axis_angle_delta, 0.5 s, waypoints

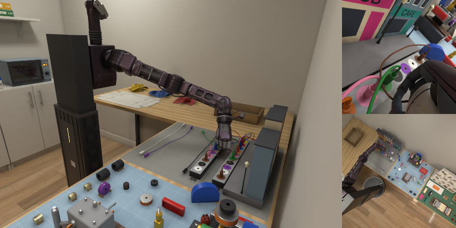R 145 -758 44, 4 -8 -100, -90 -44 0, 0, tips 15 32 91, 17 42 92, 6 38 53, -8 36 47, -18 35 42. Base. Camera -612 -1045 490, 74 58 -35, 63 -78 3

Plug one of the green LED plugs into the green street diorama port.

position: -1.3 -0.1 0.1; gripper: 0.0; thumb: 0.0 0.9 -0.5; index: 0.1 -0.9 -0.6; middle: 0.0 0.0 0.0; ring: 0.0 0.0 0.0; little: 0.1 -0.1 0.1
base: 0.0 0.0 0.0
